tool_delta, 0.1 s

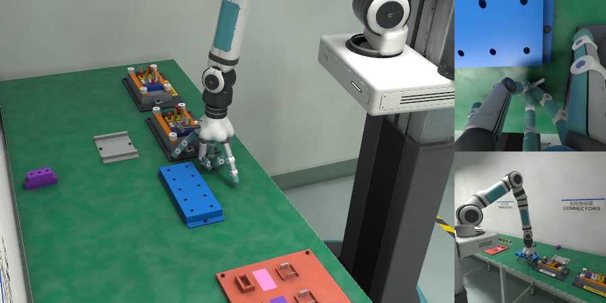R -14 868 1312, -6 99 -8, 56 10 82, 7, tips 0 -12 146, 101 -32 139, 7 9 146, -6 9 146, -101 -33 139. Base. Camera 884, 2 53 85, 100 -3 0

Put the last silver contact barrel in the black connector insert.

R485500501500500504493t500505498i500500500m496497498r503496497l500500500 B500500500
